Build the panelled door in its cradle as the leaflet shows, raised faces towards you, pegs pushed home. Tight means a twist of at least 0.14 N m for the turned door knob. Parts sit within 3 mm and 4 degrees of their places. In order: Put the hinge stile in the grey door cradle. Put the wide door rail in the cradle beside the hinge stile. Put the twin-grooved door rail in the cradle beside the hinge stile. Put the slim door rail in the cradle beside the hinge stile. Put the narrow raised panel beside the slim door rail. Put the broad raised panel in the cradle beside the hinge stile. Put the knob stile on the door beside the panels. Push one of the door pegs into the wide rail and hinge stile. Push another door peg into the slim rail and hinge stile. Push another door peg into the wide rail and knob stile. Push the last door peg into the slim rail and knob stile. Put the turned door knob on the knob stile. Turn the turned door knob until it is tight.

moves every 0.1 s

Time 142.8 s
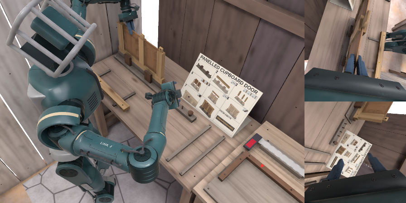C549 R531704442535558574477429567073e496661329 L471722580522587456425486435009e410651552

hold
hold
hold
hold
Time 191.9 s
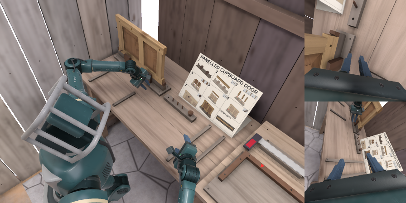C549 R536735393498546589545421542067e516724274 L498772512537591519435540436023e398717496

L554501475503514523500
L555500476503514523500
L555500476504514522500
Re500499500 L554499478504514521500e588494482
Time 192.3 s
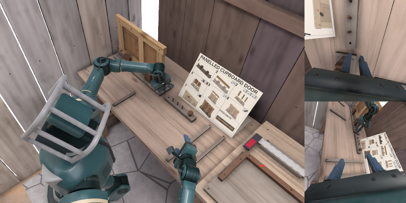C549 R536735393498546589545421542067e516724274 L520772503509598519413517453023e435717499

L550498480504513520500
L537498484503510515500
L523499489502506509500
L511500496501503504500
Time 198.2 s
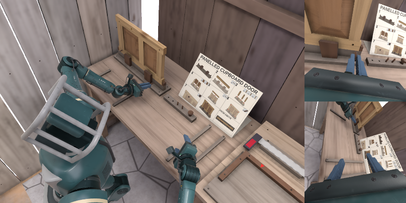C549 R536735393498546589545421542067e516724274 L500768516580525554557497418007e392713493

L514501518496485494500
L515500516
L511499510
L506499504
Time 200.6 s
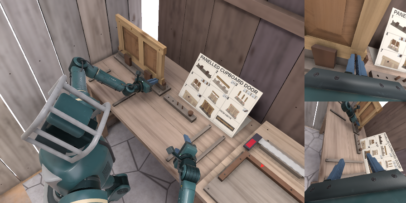C549 R536735393498546589545421542067e516724274 L510769526576524561564492424007e404717497

L504500504
L504500503
L504500503
L504500503
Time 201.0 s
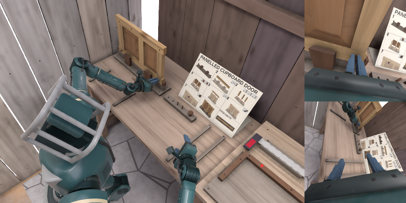C549 R536735393498546589545421542067e516724274 L511769527576524561564492424007e405717498

L505500505
L500501500
L500500500
hold
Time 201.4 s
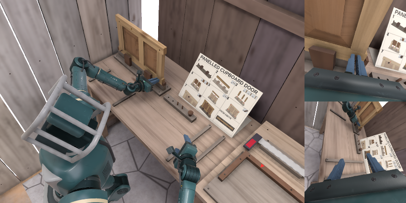C549 R536735393498546589545421542067e515724274 L511769527576524561564492424007e405717498

hold
hold
hold
L500500500500500500519
hold
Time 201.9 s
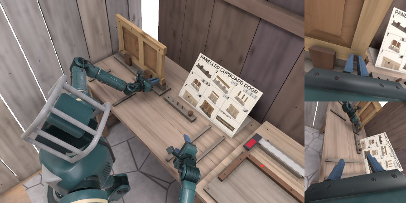C549 R536735393498546589545421542067e516724274 L511769527576524561564492424017e405717498

hold
hold
hold
L498500498
L495500495
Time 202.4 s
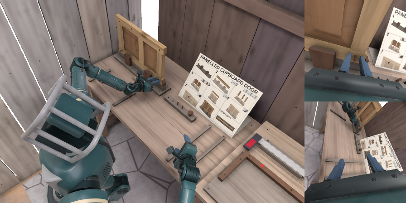C549 R536735393498546589545421542067e515724274 L511769527576524561564492424026e405717498

L487500490
L480500484
L475500480
L475500479
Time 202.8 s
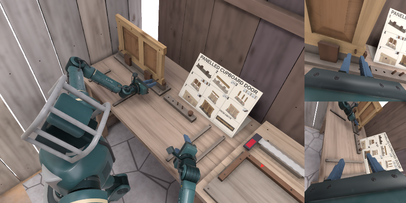C549 R536735393498546589545421542067e516724274 L503769521576524561564492424026e399715496

L480500483
L486500488
L493500493
hold
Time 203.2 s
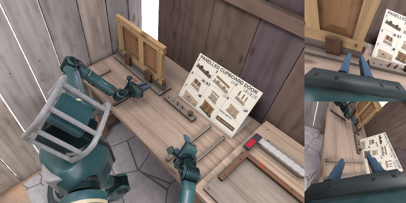C549 R536735393498546589545421542067e516724274 L497769515576524561564492424026e395713495

hold
hold
L501500498501503502500
L501500496501507503500
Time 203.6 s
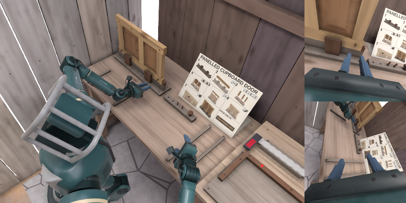C549 R536735393498546589545421542067e516724274 L497769514577525559562494422026e394713494

L502501493502514506500
L503501489503519508500
L503501487504522510500
L502501486504524510500e485495492
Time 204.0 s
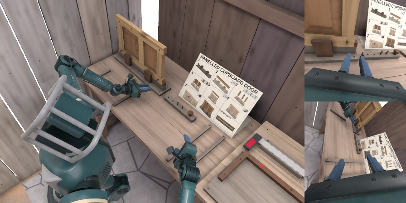C549 R536735393498546589545421542067e516724274 L498769510586531541542502409026e389709492

L501502486504525511500e487497493
L501501485504525511500e488501494
L501502485504524511500
L500502486504524511500
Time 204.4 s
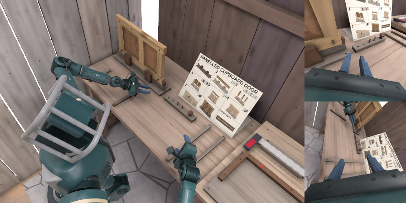C549 R536735393498546589545421542067e515724274 L499770504590543511506512401026e384710489

L499502486504524511500
L499502486504524511500
L500503485505524511500
L501502486505524511500
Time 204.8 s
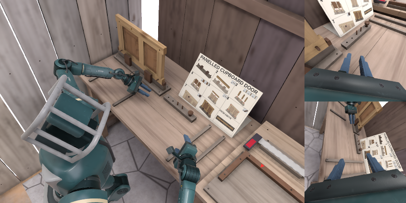C549 R536735393498546589545421542067e515723274 L499771498579559482465518408026e385714490

L505502487505522513500
L509502488507519514500
L517503490509516516500
L524503491511513517500
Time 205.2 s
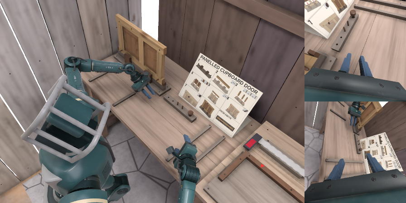C549 R536735393498546589545421542067e515723274 L504771493557576470438516423026e397714495

L531503493513510519500
L535502495516508520500
L538501496517507520500
L539500496517507519500
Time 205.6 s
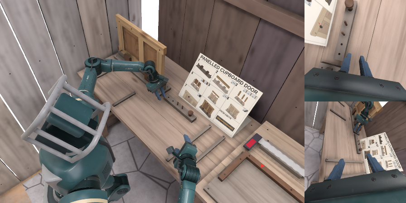C549 R536735393498546589545421542067e515723274 L519772491530594485425513435026e423719500

L539500495517507520500e577499489
L539500496517507520500e577493481
L538499496516507519500
L534498497515507517500
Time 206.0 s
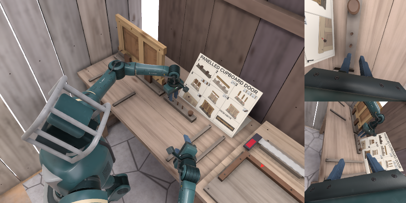C549 R536735393498546589545421542067e516724274 L533772490504600503417506444026e455717492

L526498497511505513500
L516499499508503509500
L507500500504502504500
hold
